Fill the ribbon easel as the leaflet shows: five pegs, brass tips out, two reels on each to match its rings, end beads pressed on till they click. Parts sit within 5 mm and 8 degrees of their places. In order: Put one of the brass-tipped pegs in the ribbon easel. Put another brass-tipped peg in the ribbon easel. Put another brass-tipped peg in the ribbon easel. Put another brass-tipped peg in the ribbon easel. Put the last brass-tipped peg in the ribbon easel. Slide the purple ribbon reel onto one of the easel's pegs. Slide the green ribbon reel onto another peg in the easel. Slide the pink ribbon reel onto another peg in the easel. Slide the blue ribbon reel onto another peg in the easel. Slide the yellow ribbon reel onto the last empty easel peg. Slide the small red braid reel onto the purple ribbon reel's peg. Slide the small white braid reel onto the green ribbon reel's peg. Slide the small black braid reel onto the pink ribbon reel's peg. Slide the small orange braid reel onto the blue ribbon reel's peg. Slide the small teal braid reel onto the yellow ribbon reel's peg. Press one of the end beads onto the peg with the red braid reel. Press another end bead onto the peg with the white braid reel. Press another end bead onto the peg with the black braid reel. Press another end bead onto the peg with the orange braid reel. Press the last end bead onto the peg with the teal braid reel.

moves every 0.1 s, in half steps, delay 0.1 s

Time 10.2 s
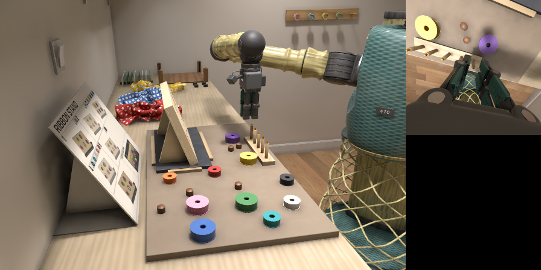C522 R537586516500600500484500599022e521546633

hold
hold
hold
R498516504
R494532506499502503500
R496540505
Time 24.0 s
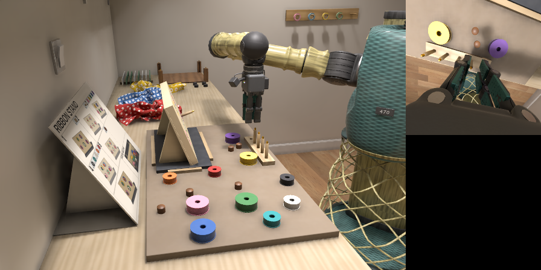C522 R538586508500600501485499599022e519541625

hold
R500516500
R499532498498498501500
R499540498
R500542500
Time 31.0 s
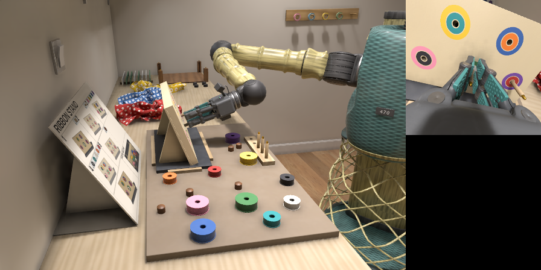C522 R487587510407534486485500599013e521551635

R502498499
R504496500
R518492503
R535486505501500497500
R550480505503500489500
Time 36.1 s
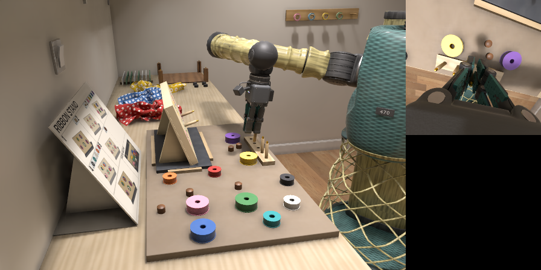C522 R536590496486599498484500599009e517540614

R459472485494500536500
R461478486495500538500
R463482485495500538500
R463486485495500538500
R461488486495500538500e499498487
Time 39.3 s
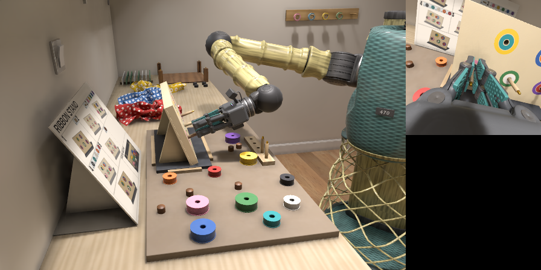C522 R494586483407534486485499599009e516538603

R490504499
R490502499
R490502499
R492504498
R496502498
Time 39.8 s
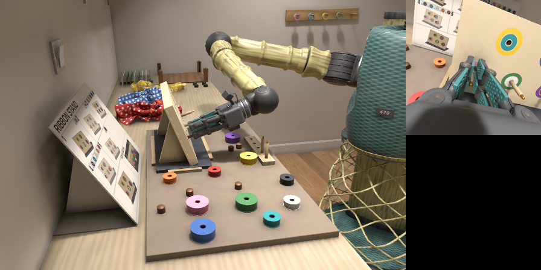C522 R491587483407534486484499599009e516539604

R502500499
hold
hold
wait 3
R500498500500500500513
hold
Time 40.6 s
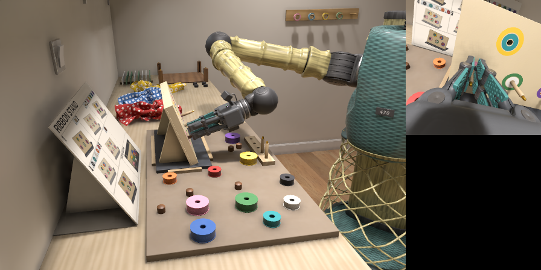C522 R491587482407534486484499599009e516539603

hold
R502500499
hold
R514496501
R530488503
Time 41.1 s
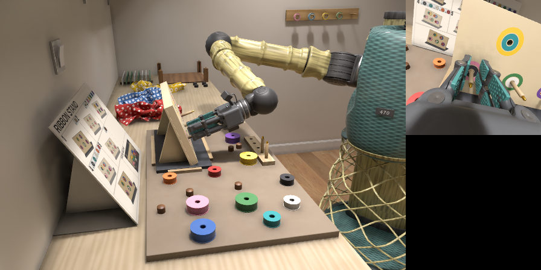C522 R492587483407534486484499599022e516539603

R545480506500500493500
R553476508503502482500
R555478507504502472500
R552480506506500466500
R551482507506500464500
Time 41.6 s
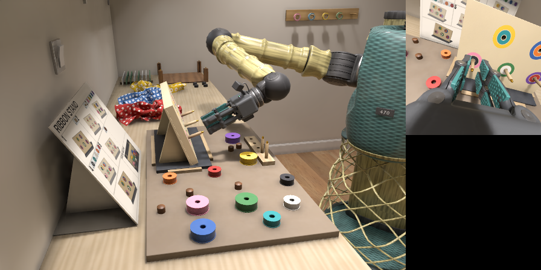C522 R505582484415551487484500599022e517534604

R550486505505502462500
R549490504505502462500e502492503
R546490503507500461500e501496502
R544492504507500461500e501496502
R544494504506500464500e502496499
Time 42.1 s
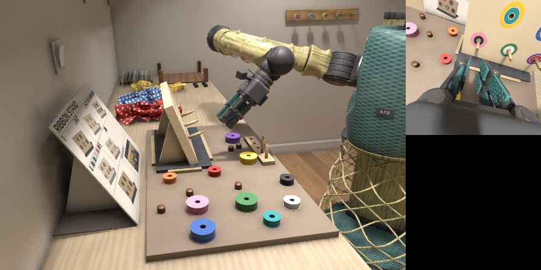C522 R518579486438578490484500599022e517532605

R546496503506502464500
R546498503505502462500
R545500501505500462500
R545504501505500462500
R546508503505500462500
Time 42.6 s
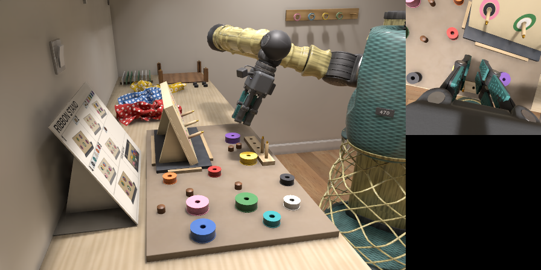C522 R530579487467594495485500599022e518531605

R546512503505500462500
R543518502506500464500e494520497
R538524501504502467500e494524497
R526526501504502475500e496520500
R513522502502500485500e497516499
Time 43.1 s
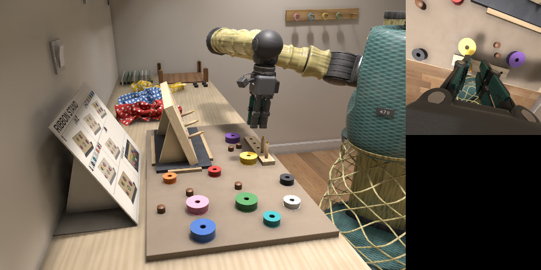C522 R541584488496600499485500599022e516536604

R504512500502500492500
R502506499
hold
hold
R499514498499500498500
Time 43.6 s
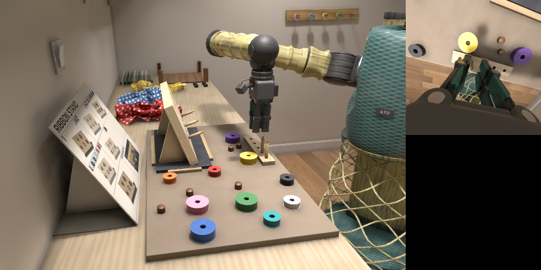C522 R541586488499600500485500599022e516537604

R499532498
R500540500
R500540500
R500542500e497518502
R500540500e496524500
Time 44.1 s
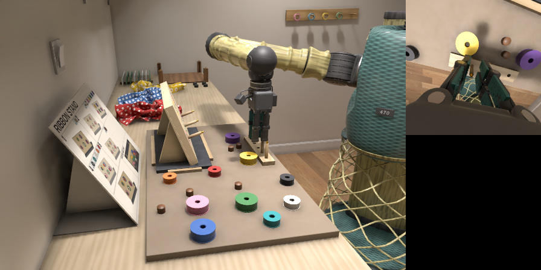C522 R541596487500600500485500599022e515540604

R500532500e497518502
R503520501
R503510501
hold
hold
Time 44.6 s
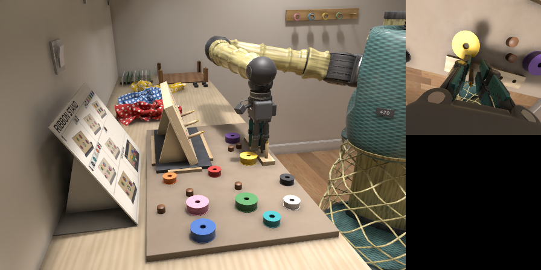C522 R541602487500600500485500599022e515543604

hold
R502500499500500500478
hold
hold
hold
hold
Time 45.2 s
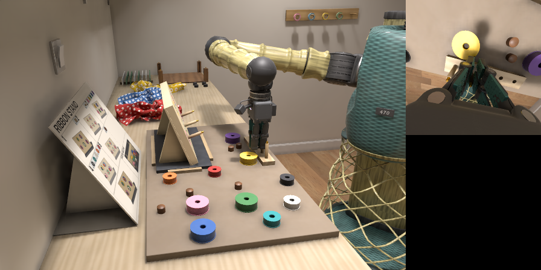C522 R541602487500600500485500599009e515543604

hold
R500490500
R500476500
R496458505499500505500
R485442514498500515500
R469434526496500525500e508478530
R455436534496500533500e509484539
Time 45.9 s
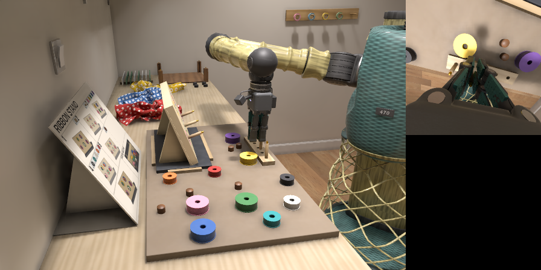C522 R538592490493600498485501599009e516538609

R446444539496500537500e510486545
R446450542496500537500e511490547
R449458539496500537500e510496545
R448462538496500540500e510500545
R450464537496500540500e510502545
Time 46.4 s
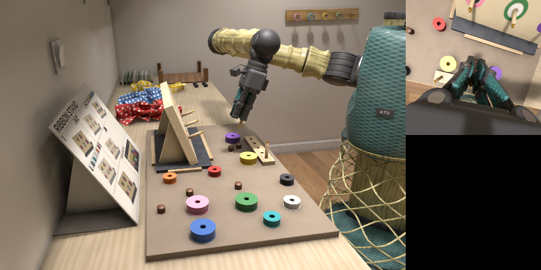C522 R524578500461592493485500599009e519536621

R451466538495500538500e511508547
R449470539495500538500e511516547
R448474538495500538500
R445474537496500540500
R445474537496500540500
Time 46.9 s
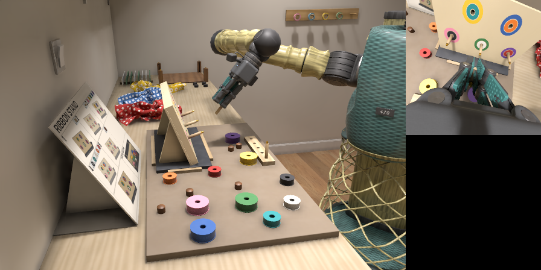C522 R510570511432572489485500599009e523540634

R441476537495500538500
R435478539495500538500
R433482535495500535500
R435488531496500533500
R444494524497500527500
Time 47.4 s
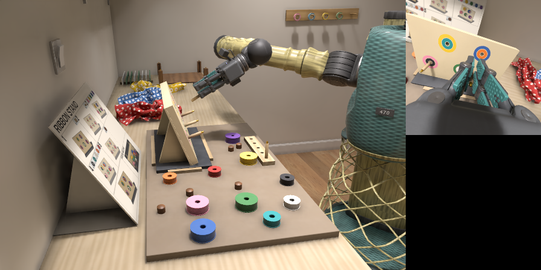C522 R492564521412546487485500599009e527548648

R459500513498500520500
R474502504
R490502499500498504500
hold
hold
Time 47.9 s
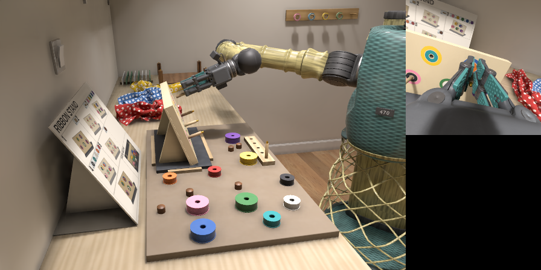C522 R484564523407534486485499599009e528551650

hold
R499502498
R497504499498500501500
R495506499
R492506498499500503500
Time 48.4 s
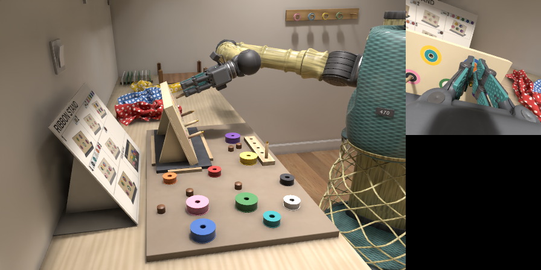C522 R484565523407534485484500599009e529551651

R492506498
R495504499
R497502499
R497500499
R496500498
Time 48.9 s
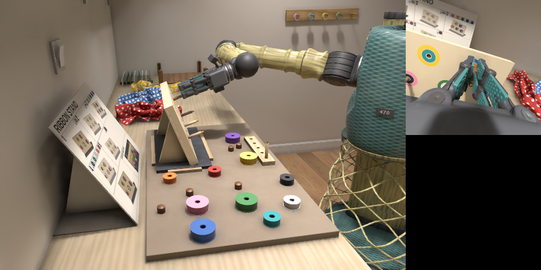C522 R482566523407533485484500599009e528552651

R494502497
R489504497
R490504499
R490504499
R492504498
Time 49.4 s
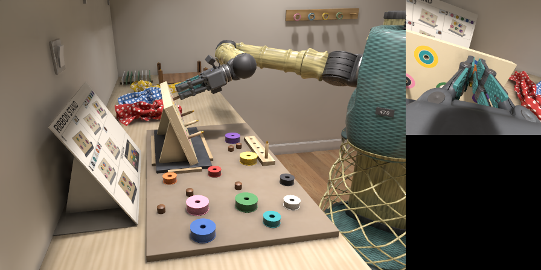C522 R479567523407533485484500599009e528552650

R491504496
R492504498
R495502499
hold
hold
